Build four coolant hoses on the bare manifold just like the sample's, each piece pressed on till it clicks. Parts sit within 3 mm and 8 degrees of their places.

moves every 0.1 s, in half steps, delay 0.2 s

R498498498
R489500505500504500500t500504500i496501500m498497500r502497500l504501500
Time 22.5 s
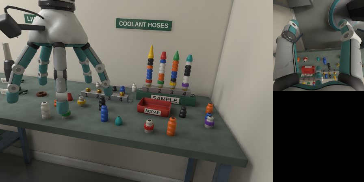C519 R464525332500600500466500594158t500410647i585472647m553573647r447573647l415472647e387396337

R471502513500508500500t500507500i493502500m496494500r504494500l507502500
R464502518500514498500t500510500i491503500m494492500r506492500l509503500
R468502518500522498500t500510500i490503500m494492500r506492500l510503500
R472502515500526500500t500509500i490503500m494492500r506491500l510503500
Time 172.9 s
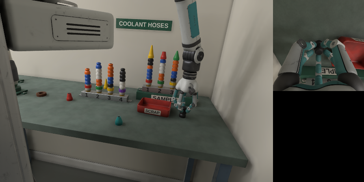C519 R562577427500600500452500588029t500478647i521493647m513518647r487518647l478493647e518427397

Rt500505500i494502500m497495500r503496500l505502500
Rt500502499i498500499m499498499r501498499l502500499
Rt500515490i479506486m487482486r513482486l521506486
Rt500529479i462512467m477468467r523468467l537512468
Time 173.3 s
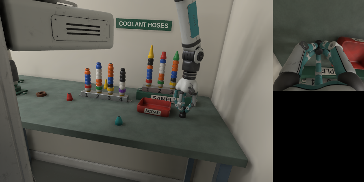C519 R562577427500600500452500588022t500482648i518495648m511516648r489516648l482494648e518427397

Rt500536469i455515452m472462452r528462452l545515453
Rt500535470
Rt500534471l544513453
Rm472463453l544512454
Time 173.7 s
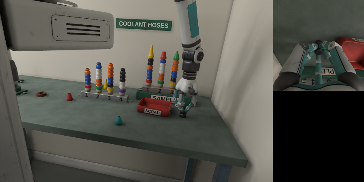C519 R562577427500600500452500588018t500485646i516494646m510514646r490515646l484496646e518427397

hold
hold
R498498500
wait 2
R500498498
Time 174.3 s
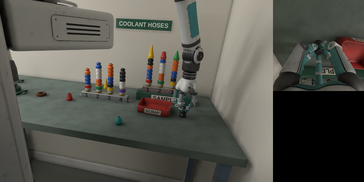C519 R562577428500600500452500588018t500485646i516494646m511514646r491515646l484495645e518427398

hold
R500494498
R496476498i456517452r526461453l543513455
R488456501
R471444509
R450440518
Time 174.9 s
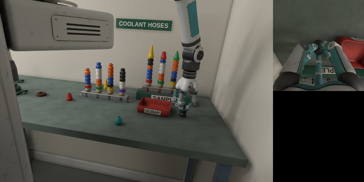C519 R562574428500600500453500588018t500485646i516494646m511514646r491515646l484495645e516423397

R429442526
R415444534500498500500
R409446535
R407448535500498502500
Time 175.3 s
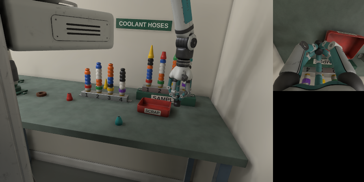C519 R549561433501600500452500588018t500485646i516494646m511514646r490515646l484495645e506410399

R407450533500498502500
R407450533
R407450535500498502500
R409450535
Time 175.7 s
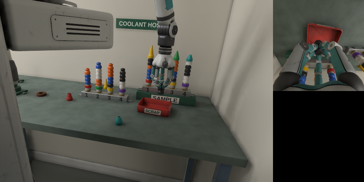C519 R529550441501600500451500587018t500485646i516494646m511514646r490515646l484495645e492399401

R409450533t500533473i456518452m471463453r525460453l544512456
R407448533500498502500
R409448533
R409450535500498500500
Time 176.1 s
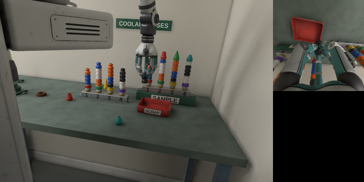C519 R509539449500600500450500587018t500485646i516495646m510514646r490515646l484495646e478391400

R409450535i456517451r526461452l543515455
R407450533500498502500
R407454533
R405458535500498502500i456514453m475461453r529462452l543516456
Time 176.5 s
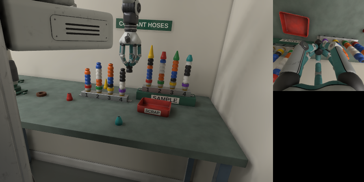C519 R488529457501600500449501586018t500485646i516497646m508515646r488513646l484494646e465385397

R404466537
R402476538500498502500r529463452l543517456
R400488538
R397496536
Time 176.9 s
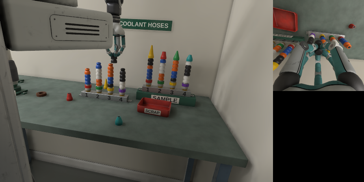C519 R467521466501600500448501585018t500485646i516497645m508515646r488513646l484493646e456384397

R397504536502498502500i456513454m475460453l542518456
R403516535
R421534529500498500500
R440548521
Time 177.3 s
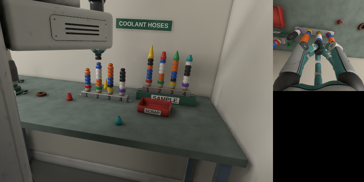C519 R445521475500600500447500585018t500485646i516497645m508515646r488513646l484494646e447387403

R463550512
R480540504502500502500
R492520499
Ri456512454m475460452r529463452l542519455
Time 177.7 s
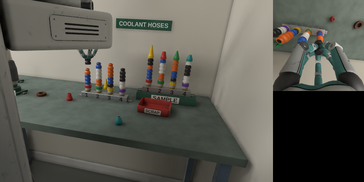C519 R433531479501600499446501584018t500485646i516497645m509515646r489514646l484494646e442394411

hold
hold
Ri456515454l543514456
Rm472463452r526461452l544512456
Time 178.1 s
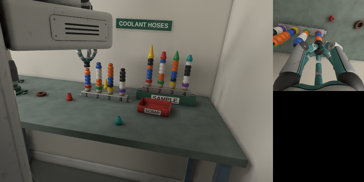C519 R433533479500600500446500584018t500485646i516494646m511513646r491515646l483497645e442394411

hold
R502498496
hold
Rm471463452l544511456
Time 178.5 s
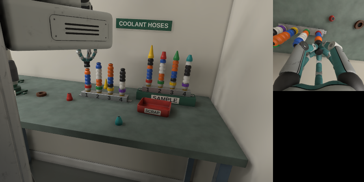C519 R433533479500600500446500584018t500484646i516494646m511513646r491515646l483497645e442394411

hold
hold
R500508498
R500520498i457516454r526461452l544510456
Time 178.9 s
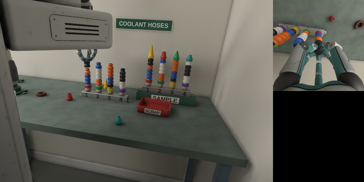C519 R433533479500600500446500584018t500484646i516494646m511513646r491515646l483497645e442394411

R500520498
R500514498
R500514496
R500516496
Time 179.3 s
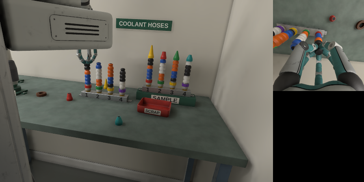C519 R433537479500600500446500584018t500484646i516495646m511513646r491515646l483497645e442397413

R500522496i457517454m471464452r526461452l545509456
R500532496t500534471i456515454m472463454r526462454l544511455
R500532496
R502532496
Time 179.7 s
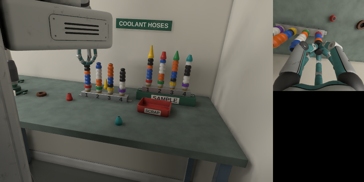C519 R433538479500600501446499584018t500484646i516494645m511513646r491514646l483496645e441397414

hold
hold
R502514496
R502498496
R500494498
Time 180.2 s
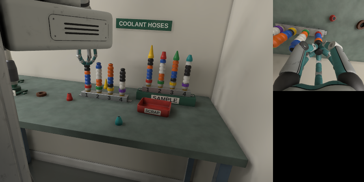C519 R433538479500600501446499584018t500484646i516494645m511513646r491514646l483496645e441397414

hold
hold
Rt500505493i484505487m490487487r509486487l516504487
Rt500487496i509497499m506508499r494508499l491497499
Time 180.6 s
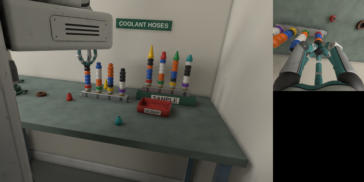C519 R433538479500600500446500584018t500484646i516494645m511513646r491514646l483496645e442397414

Rt500487496
Rt500486496i510499499m505508499r495509499l490499499
R501494494t500491502i512497500m507511501r493511501l488497500
Rt500497505i508498502m504507502r495506502l493497502
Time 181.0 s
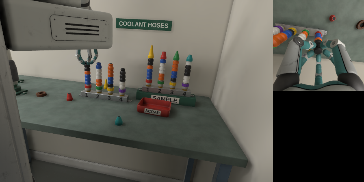C519 R432537480500600501446500584036t500471641i523492644m515519644r486521644l476494644e442397413

Rt500501505i504499502m502504502r497503502l497497502
Ri500500503r499499502l501499503
Rt500502501m499499501
Ri499500501l501500501
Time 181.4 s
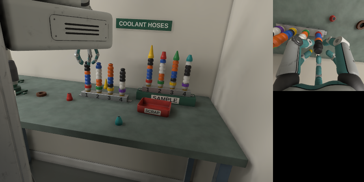C519 R433537479500600500446500584048t500469646i530490646m519525646r482526646l470491646e442397413

hold
hold
R500480496t500498500i501500500m501502500r499501500l498499500
R495460493i502499500r499502500
R482456480t500498500
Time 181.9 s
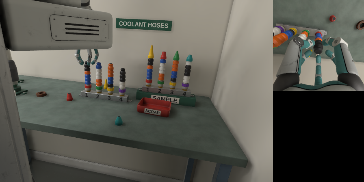C519 R433536479500600500446500584046t500469647i530490647m519525647r482525647l470491647e442396413

R464466466500502500500
R448492454500506500500
R441522446500508500500
R450552451498506500500
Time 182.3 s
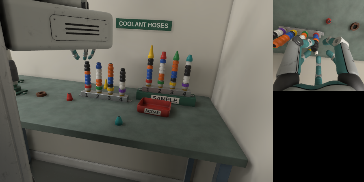C519 R425530473500600501448500585050t500467647i531490647m520527647r481527647l469490647e439391406

R462574464500504500500
R473586475500504502500
R482590480
R486590482
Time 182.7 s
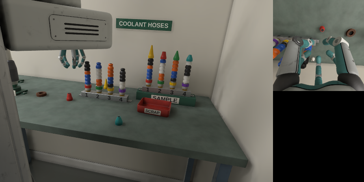C519 R416545465500600500452500587050t500467647i531489647m520527647r481527647l469490647e432397411

R486588482
R486580484
R486570485
R491554491
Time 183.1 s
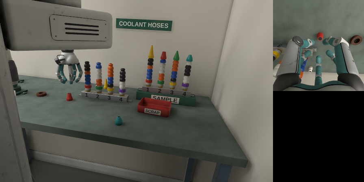C519 R413564462500600500452500588050t500467647i531489647m520527647r481527647l469490647e427409421

R495538495
R500520496
hold
hold
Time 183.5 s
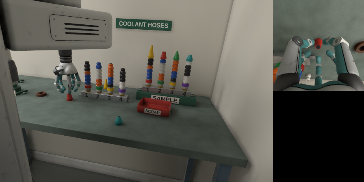C519 R411574461500600500452500588050t500467647i531489647m520527647r481527647l469490647e424416424

hold
R502520496t500503500i496502500m498497500r502497500l504501500
R502542496500502500500t500505500i495502500m497496500r503496500l506502500
R502550496t500505500i495502500m497496500r503496500
R502546498t500505500i494502500m497496500r503496500l506502500
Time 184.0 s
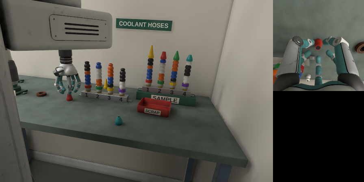C519 R412577460500600500452500588048t500469647i530490647m519526647r481526647l470490647e424420426

R502528496t500505500i494502500m497496500r503496500l506502500
Rt500505500i494502500m497496500r503496500l506502500
Rt500505500i494502500m497496500r503495500l506502500
Rt500505500i494502500m496496500r503495500l506502500
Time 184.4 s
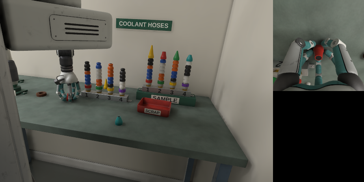C519 R412585460500600500452500588036t500475647i523492647m515521647r485521647l477493647e423426429

Rt500505500i499500499m499499499r501499499l501500499
Rt500504498i491503496m495494496r505494496l509503496
Rt500512493i479507488m488483489r512483489l521507488
Rt500520487i469510479m482474480r518474480l531510479
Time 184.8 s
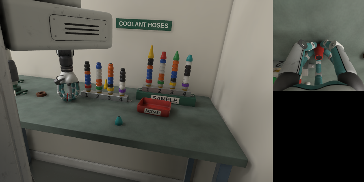C519 R412585460500600500452500588030t500479647i521493648m514520648r486519647l479493648e423426429

Rt500522486i468511476m480473478r519473478l533511476
Rt500521487l532511477
R502496498t500520487r519474479
R502478500i469510478
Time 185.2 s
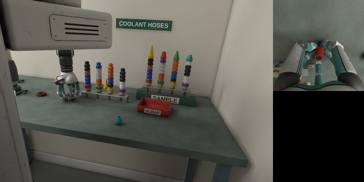C519 R412585460500600500452500588027t500481646i520494647m513518646r487518646l481494647e423426429

R504456500
R508436501
R514424502
R519410506
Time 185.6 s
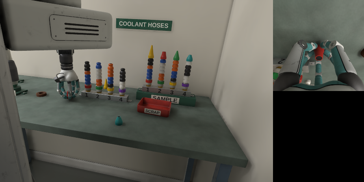C519 R412579461500600500452500588027t500481645i520494647m513518646r487518646l481494647e425419426

R523402507
R525400507
R525400507
R525400507
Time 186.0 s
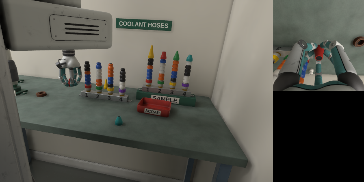C519 R416562462500600500452500588027t500481645i520494647m513518646r487518646l481494647e429407420

R529402509
R542410513500502498500
R557424522
R576448529500502500500m481473479l531512477
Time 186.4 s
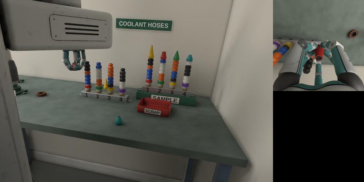C519 R423538465500600500453500588027t500481645i520494647m513518646r487518646l481494647e438390406

R588472532500504500500
R586488530
R576496527
R554508518
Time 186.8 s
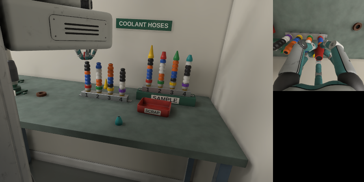C519 R440528471500600500455500589027t500481645i520494647m513518646r487518646l481494647e446389404

R533518510500502498500
R516512502
R504502500
hold
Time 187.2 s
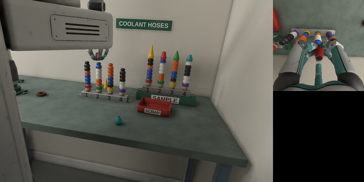C519 R450530475500600500455500590027t500481645i520494647m513518646r487518646l481494647e450391408

R500498496
R500500496
R500508498
R500518496
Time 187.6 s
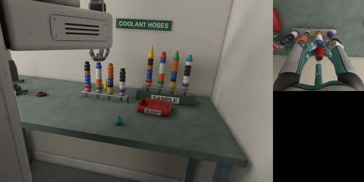C519 R450531475500600500455500590027t500481645i520494647m513518646r487518646l481494647e450391408

R500518496t500519488i469511477m481473478
R500516498
R500514498
R500514496
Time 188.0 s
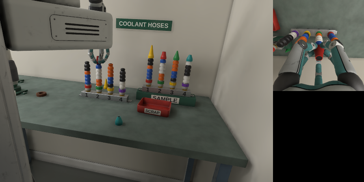C519 R450535475501600500455500590027t500481645i520494647m513518646r487518646l481494647e450393410

R501520494
R502530496
R500530496t500520488i469510478m481474479l531510478
hold
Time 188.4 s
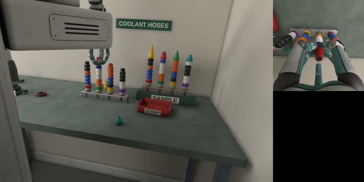C519 R450536476500600501455500590027t500481645i520494646m513518646r487518646l481494646e450394411

R501528494
hold
R501524494
R501510494
R502496496
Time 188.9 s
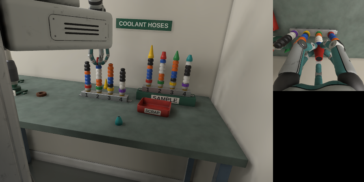C519 R450536476501600501455500590026t500481645i520493646m513518646r487518646l481494646e450394412

R502494496
R502494496500500502500
hold
hold
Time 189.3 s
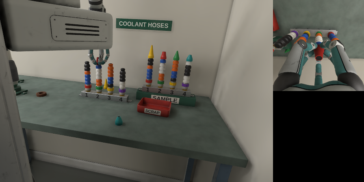C519 R450536476500600500455500590026t500480645i520493646m513518646r488518646l481494647e450394411

Rt500504497i486505492m492489493r507490493l513505492
Rt500492498i505498499m503505499r497505499l495498499
Rl495498500
Rt500492497i506499499m503505499r497505499l494498499
Rt500494501i507498500m504506500r495506500l494498499
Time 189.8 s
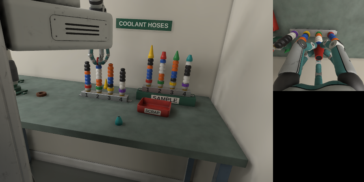C519 R450536476500600500455500590032t500477644i522492646m515519645r486519645l479493646e450394411

Rt500497502i506499501m503504501r497504501l493498500
Rt500499503i503499501m501502501l496499501
Rt500500502i501500501m500500501r500500501
Rr500499501
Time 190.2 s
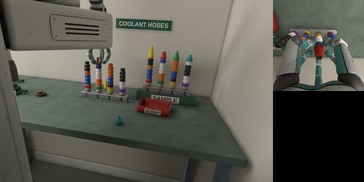C519 R450535475500600500455500590046t500470645i529491646m518525645r482525645l472490646e450394411

Rt500500501
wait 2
R500476496t500498500i502499500m501502500r499502500l498500500
R500452500t500495500i504499500m502504500r497504500l496499500
R502438516500502500500
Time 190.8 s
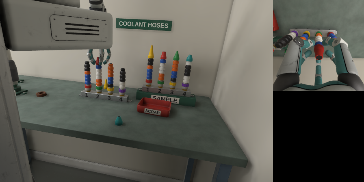C519 R450533476500600500455500590046t500469647i529490647m518525646r482525646l471490647e450393409

R502442538500508500500
R504470568500520500500
R504504588500530500500
R504542586500532500500
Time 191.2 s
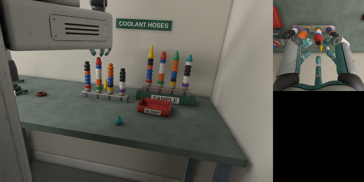C519 R451523484500600500462500593054t500465647i533489647m520528646r479528646l467489647e450392409

R503568574500528500500
R503584562502524500500
R502590556502522500500
R502592554502522500500
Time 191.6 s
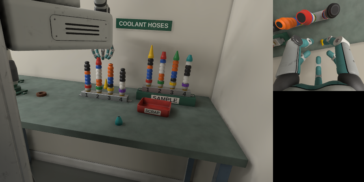C519 R451536502500600499483501599055t500465647i533489647m520528646r479528646l467489647e451408423

R502592552502522500500
R503586546502516500500
R503574540504510500500
R501558528504506500500
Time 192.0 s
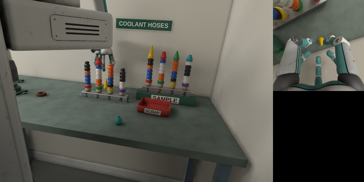C519 R452556514500600499498501600055t500465647i533489647m520528646r479528646l467489647e451429435

R500542516
R501522506
hold
hold
